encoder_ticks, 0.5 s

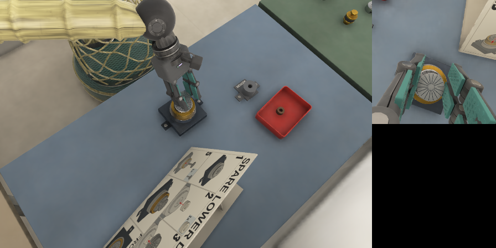R joints 115 35 74 104 87 69 58, 811 -49 126, 44 10 -89, 22 -98 0, 36. Torso joints 437. Camera 1093 -262 776, -30 24 -92, 55 84 4
3361,2446,2891,3231,3043,2835,2704,36,437

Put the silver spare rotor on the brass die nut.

3348,2447,2879,3240,3023,2818,2718,21,437
